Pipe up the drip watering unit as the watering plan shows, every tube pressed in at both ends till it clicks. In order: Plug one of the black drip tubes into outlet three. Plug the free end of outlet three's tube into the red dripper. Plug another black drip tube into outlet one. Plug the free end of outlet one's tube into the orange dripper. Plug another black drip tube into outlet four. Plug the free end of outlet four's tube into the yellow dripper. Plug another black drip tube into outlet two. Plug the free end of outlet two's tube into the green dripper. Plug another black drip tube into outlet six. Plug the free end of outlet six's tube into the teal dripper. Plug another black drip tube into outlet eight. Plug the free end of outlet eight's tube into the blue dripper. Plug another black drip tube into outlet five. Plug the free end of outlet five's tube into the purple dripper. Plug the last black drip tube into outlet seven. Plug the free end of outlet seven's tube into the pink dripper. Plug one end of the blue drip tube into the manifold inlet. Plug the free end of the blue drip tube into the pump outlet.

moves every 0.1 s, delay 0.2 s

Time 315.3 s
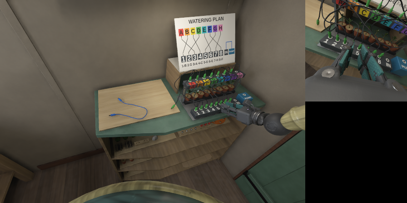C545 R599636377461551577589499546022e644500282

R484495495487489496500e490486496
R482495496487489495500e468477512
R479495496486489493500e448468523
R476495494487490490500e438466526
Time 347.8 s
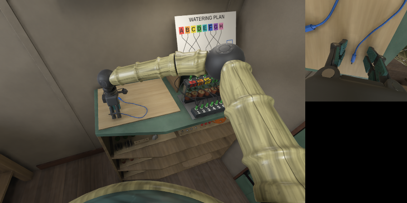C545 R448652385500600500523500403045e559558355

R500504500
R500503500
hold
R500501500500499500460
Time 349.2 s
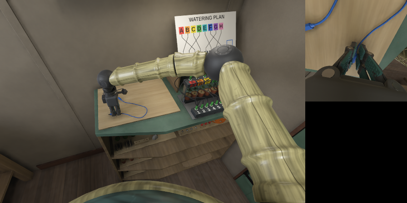C545 R450649385500600502529502404011e560557354

R519464496508485500500
R521467495509484499500e527474491
R521470494509483499500e528479491
R521471493509483499500e529477489
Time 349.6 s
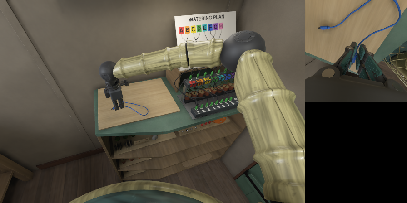C545 R457636384498599513547512413011e571545351

R521472492509484499500
R521473492508484499500
R521474492508484499500
R521474492509484499500
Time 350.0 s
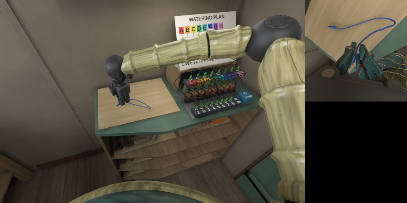C545 R467622380493596527570524432011e584535346

R521473492509484499500
R521472492509483499500
R521472492509483499500
R522473492509484499500
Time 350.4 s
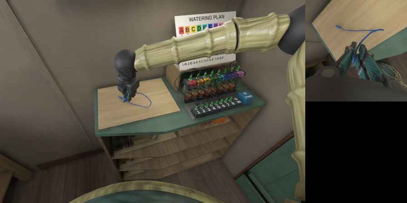C545 R477610377486592538585531456011e598527338

R522473491509484498500e535492480
R522472491509484498500
R521472491510485498500
R521472490510485498500
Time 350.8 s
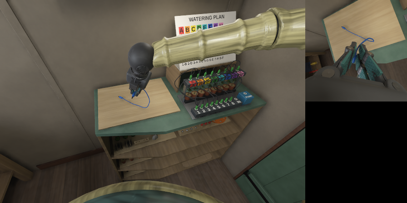C545 R486598373478586546593533483011e613523329

R522472490510485497500
R522473490510485497500
R521473490511485497500
R521472490512485497500
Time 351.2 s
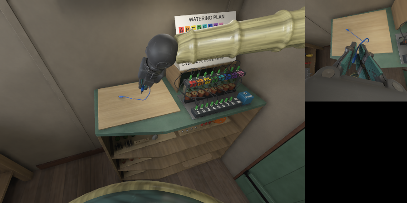C545 R495587369471580553595530506011e628520317

R521473489511486497500
R521474489511486497500
R520474490511486497500
R520473490511485497500e532509468
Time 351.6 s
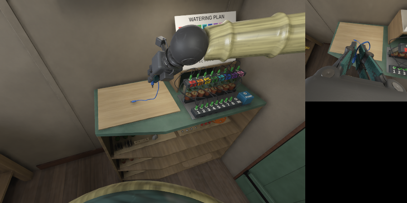C545 R504575364462572559592522532011e642519303

R521472489511485496500e531511468
R521474489511486497500
R520474490511487497500
R517478492509488497500
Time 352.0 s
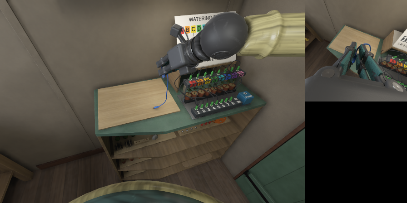C545 R514562359451562561582509557011e655523289

R512483493507490498500
R508488496505494499500
R505493498503497500500
R502497499501498500500
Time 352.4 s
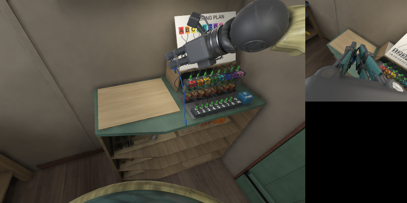C545 R520555356445558561574500567011e663527279

R500499500
hold
hold
hold
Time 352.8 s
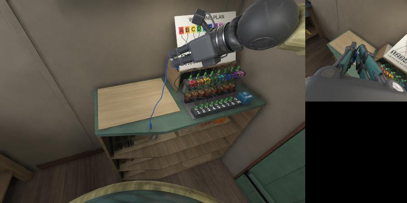C545 R520555356444557560574500568011e664528278

hold
hold
hold
hold
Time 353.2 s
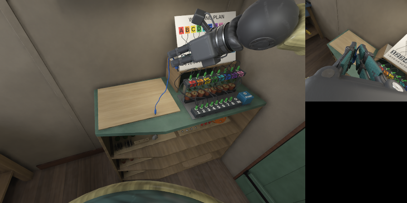C545 R520555356445557560574500568011e664528278

hold
hold
hold
hold
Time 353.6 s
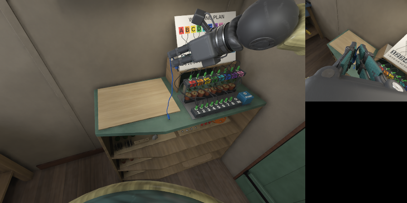C545 R520555356445557560574500568011e664528278

hold
hold
hold
hold
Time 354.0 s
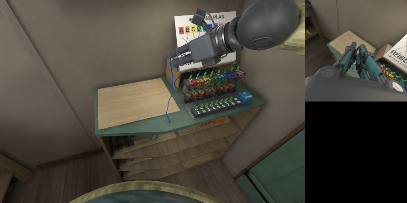C545 R520555356445557560574500568011e664528278

hold
R513506501501501500500
R529513503502502501500
R541518505503503503500
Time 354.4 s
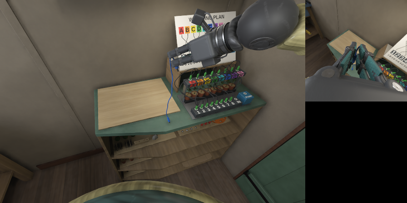C545 R524557356445557561574499567011e666529276

R547521506503504503500
R547523506503505502500
R546524507503505502500e522537462
R545526508503506502500e519537464
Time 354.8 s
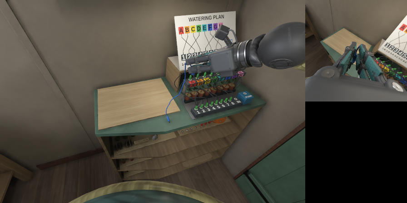C545 R544566359447551567578500562011e676544261

R545528510504507502500e515534465
R544529511504507502500e511531467
R542530512504508502500
R541531512504508502500
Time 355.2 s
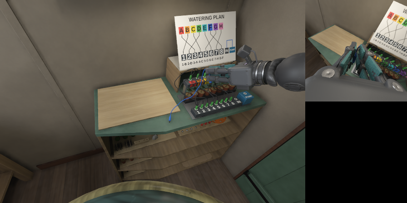C545 R563578363452545575584500554011e683559245

R541531512505508502500
R542531512505508502500
R542531513505509502500
R540531515504509502500
